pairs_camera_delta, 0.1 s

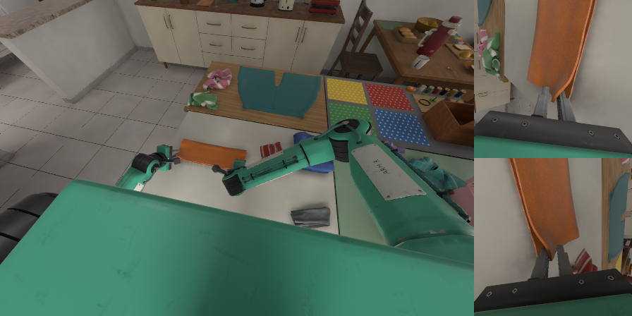R 18 42 765, 13 -23 96, 16 -95 -25, 16. L -308 -22 804, 20 -22 95, -15 95 26, 16. Base. Head 12 58. Camera 1502, 0 -53 -85

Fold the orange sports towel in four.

R: position x=-2 y=+6 z=-12 grip=+4 | L: position x=-2 y=+5 z=-12 grip=+4 | base forward=+0 left=+0 turn_left=+0.0
